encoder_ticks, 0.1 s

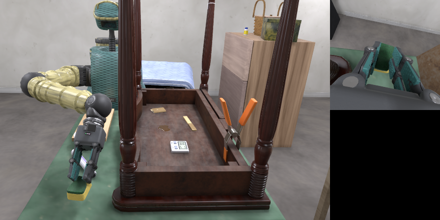R joints 100 11 86 60 54 69 67, 1098 23 988, 76 -13 -64, -17 -98 0, 30. Torso joints 474. Camera 1775 209 1457, -93 7 -36, 6 100 4
3183,2171,3025,2728,2667,2829,2807,30,474

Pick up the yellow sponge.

3196,2193,3027,2790,2670,2847,2823,29,474
